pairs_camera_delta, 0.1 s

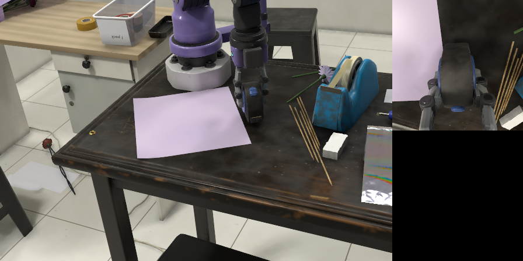R 109 -64 1075, 10 85 52, 99 -15 6, 31. Camera 572, -10 -84 -53

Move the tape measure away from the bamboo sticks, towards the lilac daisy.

position x=+0 y=+7 z=+5 rotation rx=+0.0 ry=-0.1 rz=+0.1 grip=-11
